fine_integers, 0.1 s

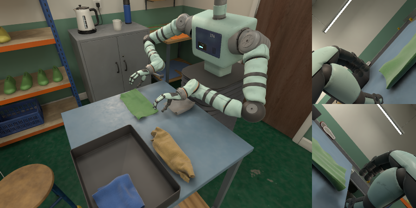R 492 -172 36, 65 3 -76, 75 11 65, 44, tips 12 11 105, 18 67 105, 4 68 106. L 494 103 37, 65 -3 -76, -75 10 -65, 44, tips 13 -11 104, 18 -68 105, 3 -68 105. Base. Camera 858 672 576, -41 -68 -60, -85 52 -1
49209,-17203,3614,16929,19179,6556,4395,1242,1122,10463,1807,6731,10512,357,6822,10565,49364,10336,3695,-17010,19125,-6626,4372,1284,-1141,10440,1802,-6768,10538,333,-6778,10517,0,0,0

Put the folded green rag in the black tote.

49668,-17322,4635,16391,20605,6571,4618,1253,990,10459,1804,6829,10510,361,6914,10558,50286,10596,4714,-16656,20396,-6608,4602,1294,-1020,10436,1798,-6866,10535,337,-6865,10510,-7,0,0
